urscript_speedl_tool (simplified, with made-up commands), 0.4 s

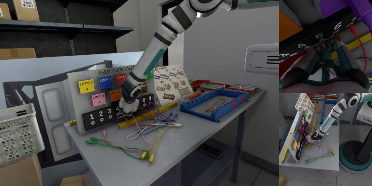R -89 324 776, -17 74 65, 65 58 -49, 24, tips 0 16 123, 12 -1 146, -15 -20 76, 12 -15 98, -11 -1 146. Base. Camera 386, -2 27 96, 100 7 0

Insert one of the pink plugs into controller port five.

speedl(in_tool([-0.002, -0.019, 0.012, 0.00, 0.00, 0.01]), a=5)
rq_move(205)
set_thumb([0.000, 0.000, 0.000])
set_index([0.000, 0.000, 0.000])
set_middle([0.000, 0.000, 0.000])
set_ring([0.000, 0.000, 0.000])
set_little([0.000, 0.000, 0.000])
set_base([0.000, 0.000, 0.000])
